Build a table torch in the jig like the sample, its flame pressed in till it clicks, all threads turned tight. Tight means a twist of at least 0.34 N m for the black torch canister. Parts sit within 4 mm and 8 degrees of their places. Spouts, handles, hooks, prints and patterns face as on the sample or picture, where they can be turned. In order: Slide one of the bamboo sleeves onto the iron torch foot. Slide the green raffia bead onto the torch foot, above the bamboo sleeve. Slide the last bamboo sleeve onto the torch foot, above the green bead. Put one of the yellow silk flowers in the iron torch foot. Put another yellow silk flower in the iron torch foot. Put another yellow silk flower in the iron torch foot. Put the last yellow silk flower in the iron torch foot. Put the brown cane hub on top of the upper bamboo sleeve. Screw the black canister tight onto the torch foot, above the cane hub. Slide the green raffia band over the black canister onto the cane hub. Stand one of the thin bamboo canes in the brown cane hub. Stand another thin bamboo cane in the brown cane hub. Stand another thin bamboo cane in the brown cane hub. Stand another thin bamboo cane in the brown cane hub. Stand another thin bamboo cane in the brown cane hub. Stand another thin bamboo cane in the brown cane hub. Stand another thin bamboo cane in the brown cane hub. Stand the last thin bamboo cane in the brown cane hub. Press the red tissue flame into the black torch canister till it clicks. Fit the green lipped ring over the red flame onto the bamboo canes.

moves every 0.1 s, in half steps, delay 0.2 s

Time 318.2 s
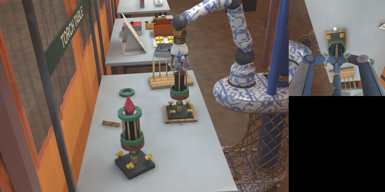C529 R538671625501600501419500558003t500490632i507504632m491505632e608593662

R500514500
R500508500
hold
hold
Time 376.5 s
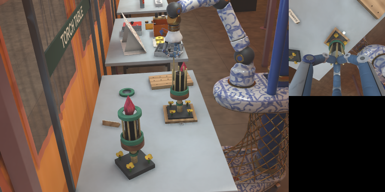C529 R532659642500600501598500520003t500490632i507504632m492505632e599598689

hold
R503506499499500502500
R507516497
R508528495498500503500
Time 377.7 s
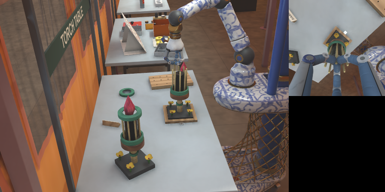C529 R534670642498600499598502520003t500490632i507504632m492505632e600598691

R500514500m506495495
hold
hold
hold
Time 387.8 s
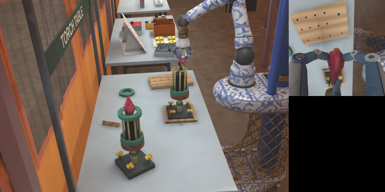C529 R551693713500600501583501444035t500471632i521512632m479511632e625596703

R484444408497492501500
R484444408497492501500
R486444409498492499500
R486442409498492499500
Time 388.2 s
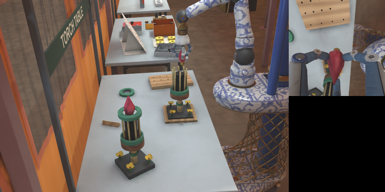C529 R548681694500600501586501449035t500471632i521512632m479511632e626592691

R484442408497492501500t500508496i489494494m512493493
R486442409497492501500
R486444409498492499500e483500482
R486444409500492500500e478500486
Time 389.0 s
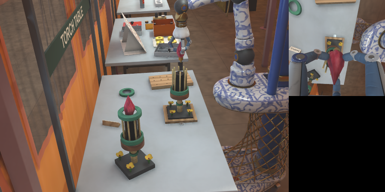C529 R543658656500600501591501460035t500471632i520512632m479511632e621590679

R491498435499494502500
R490512440
R492518455498496499500
R494514472
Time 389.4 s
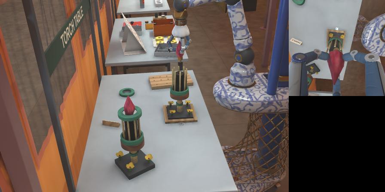C529 R541653641500600501593500463035t500471632i520512632m479511632e612592681

R497506489499498502500
Ri490493495
R501500498
hold
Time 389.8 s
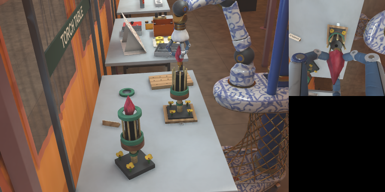C529 R540656635500600500594500465035t500471632i521512632m479511632e607594681

hold
R499508502
R499516502
R499526502
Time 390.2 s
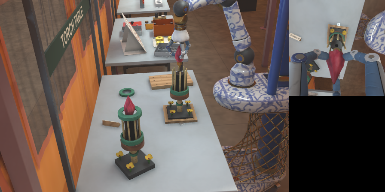C529 R540656634500600500594500465036t500470633i521512633m479511632e607594681

R499532502
R499530502
R500524500
R500518500
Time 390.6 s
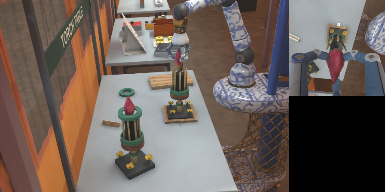C529 R540661635500600500594500465036t500470633i522512633m479511632e606594682

R500516500
hold
hold
R500500500
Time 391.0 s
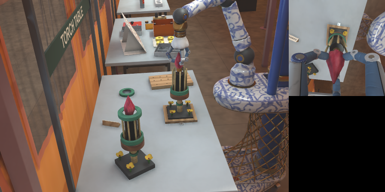C529 R540665635500600500594500465036t500470633i522512633m479511633e606594682

hold
hold
R500506500
R500512500
R498514499
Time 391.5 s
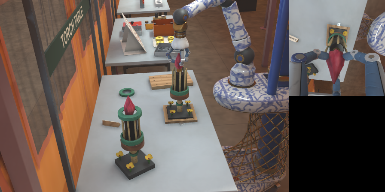C529 R540666635500600500594500465036t500470633i522512633m479511633e605594682

R498512499
R498512499
R500514500
R498516499
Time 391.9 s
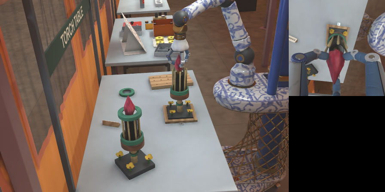C529 R540668635500600500594500465037t500470633i522512633m479511633e605595683

R498520499
R497522501t500508497i486493492m513493492
R497524501
R497524501
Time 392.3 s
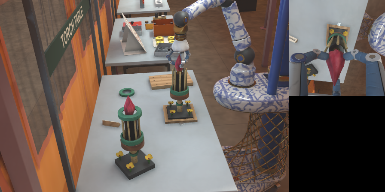C529 R540669635499600500594501465037t500470631i523512632m479512632e605594682

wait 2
R497516501
R497512501
R497506501
R497500501
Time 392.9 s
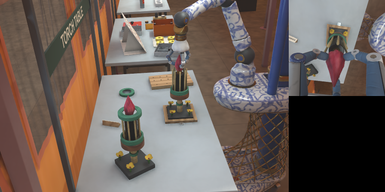C529 R540669635499600500594501465038t500469631i523512630m478512630e605594682

R497496501
R498492499
hold
hold
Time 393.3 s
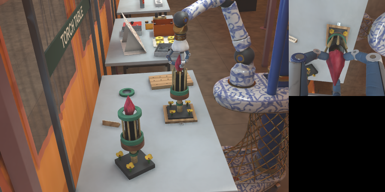C529 R540669635500600500594500465037t500470632i523512632m479512632e605595682

hold
R498494499t500504498i493496496m507496496
Rt500500499i499500500m501500500
R498492499t500499500i501500500m499500500
Rt500498502i501501500m498501500
R500494500t500498504i501501499m498501499
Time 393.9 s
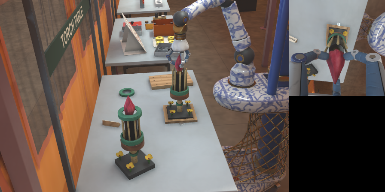C529 R540668635500600500594500465038t500470632i523513633m479512633e605594682

R500494500t500498504i502501499m497502500
R500488500t500493509i510506508m489506508
R500476500t500488510i514508514m488507513
R502454501t500484508i515509512m486508511
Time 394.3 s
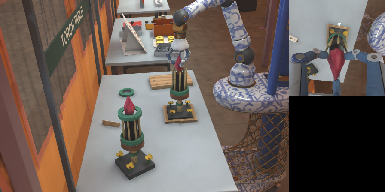C529 R540667635500600500594500465043t500468636i525514633m476513632e605594682

R499440502500504500500t500481504i515509506m483510507
R492444509499514502500t500480502i515509502m483510503
R482462517499524502500t500480500i516509500m482510501
R475486525500532504500t500481499i516509500m484510500
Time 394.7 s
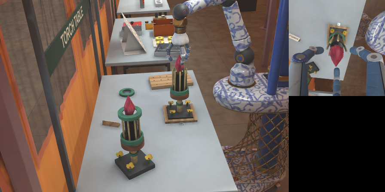C529 R539658635499600500593500465080t500450647i542524646m460523646e607594681

R471504524500536504500t500481499i516509499m484510499
R471512527499538506500t500486499i514508499m486508499
R471516527497540505500t500494500
R471514527497540505500t500499500i504503500
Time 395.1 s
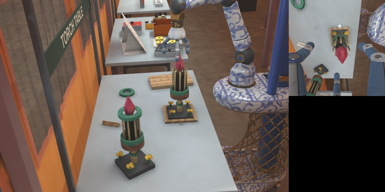C529 R535654639497600500584502446130t500424647i562536647m438536647e607594681

R471514527497538505500
R471514527499538506500
R471514527497538505500
R470514526496538507500
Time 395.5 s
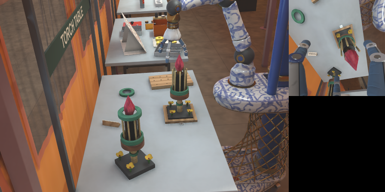C529 R528657644494600499565503424142t500418647i571541646m429541646e605594682

R471514527496538507500
R472514525496538507500
R471514527494538506500
R471514527494538506500
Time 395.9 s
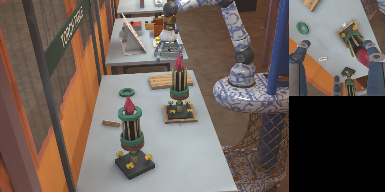C529 R522660650490599499541503409142t500418646i571541647m429541646e604595682

R471516527494538506500
R471518527494538506500
R470522526494538506500
R472524525494538506500
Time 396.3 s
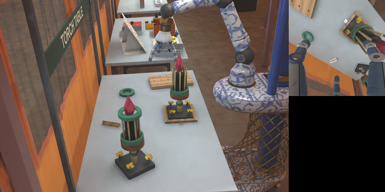C529 R516664655486599498514500401142t500418646i571541647m429541646e602596683

R471528527492538505500
R471530527492536505500
R471532527492536505500
R472532525491538506500e484512514
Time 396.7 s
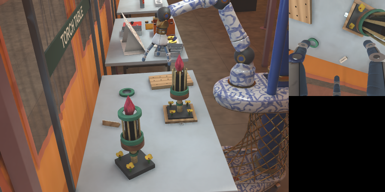C529 R510669661483598498486495401142t500418646i571541647m429541646e598598685

R471534527491538506500
R471534527491538506500
R470532526491538506500
R471532527490536505500
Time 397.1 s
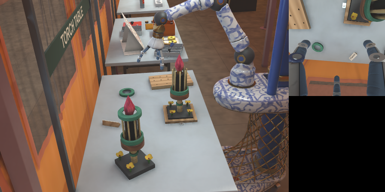C529 R503676667479598497459489409142t500418646i571541647m429541646e595600687

R471532527490536505500
R471534527490538505500
R471532524490536505500
R471534527490536505500
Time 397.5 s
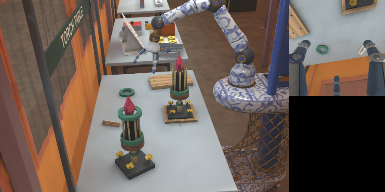C529 R497683672475597497437481425142t500418646i571541647m429541646e591603689

R471534527490536505500
R472532525488536504500
R471532527488538504500
R471534527488538504500
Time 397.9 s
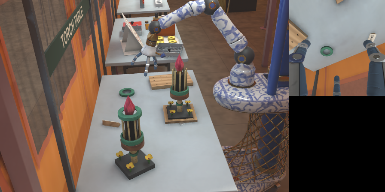C529 R491690678472596497420474446142t500418646i571541647m429541646e586606690

R470534526487536506500
R470532526487536506500
R471532527487536506500
R472534525486536503500
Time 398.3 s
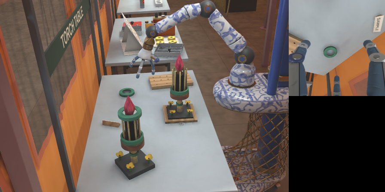C529 R484698683468595496409469472142t500418646i571541647m429541646e581611692

R472534525486536503500
R472532525485536505500
R471532527485536505500
R471534527485536505500
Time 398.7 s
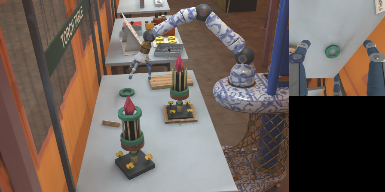C529 R478705688465594496406465501142t500418646i571541647m429541646e576616693

R470532526485534505500
R471532527485534505500
R472534525485534505500
R472534525485536505500
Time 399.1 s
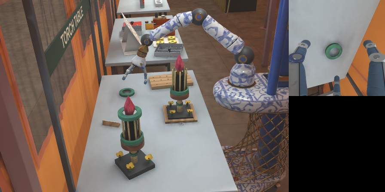C529 R472712694462592495411464529142t500418646i571541647m429541646e571622694

R471532527483536504500
R471532527482534506500
R471534527482534506500
R472532525483534504500
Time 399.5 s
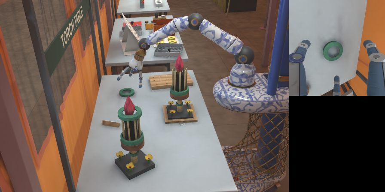C529 R466719699458591495423467555142t500418646i571541647m429541646e566629696

R474532524483532504500
R478524520488524504500
R486516515491516504500
R494506506496508502500
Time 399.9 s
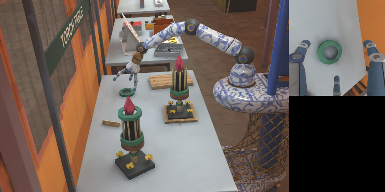C529 R460726705455589494440474575142t500418646i571541647m429541646e562637697

hold
R500500500500500500500
R500500500
hold
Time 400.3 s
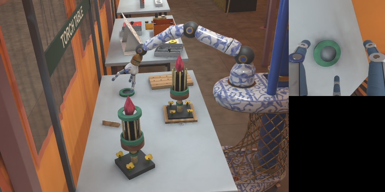C529 R458728707453588494446476581142t500418646i571541647m429541646e561640698

hold
hold
R497504498t500506500i496497500m505497500
R493512496
R487524494t500505500i496498500m505497500
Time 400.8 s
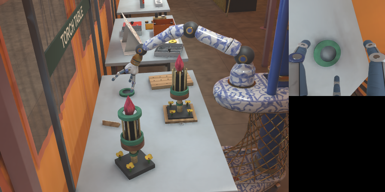C529 R458728707453588494446477581142t500418646i571541647m429541646e561640698

R483532494t500503500i496498500m503498500
R482536496t500500501i498499501m502499501
R485532498t500504501i494496502m507496502
R489524498t500502500i499499500m501500500
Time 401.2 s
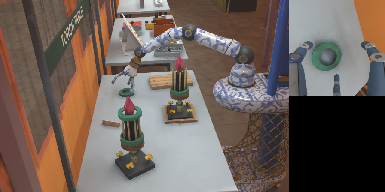C529 R455733705454588494446477581134t500425647i565538647m436537646e559645697

R492516497t500503501i496498501m505497501
Rt500499499i502501498m497502499
Rt500502500i498499500m502499500
Rt500499499i502501499m497502499
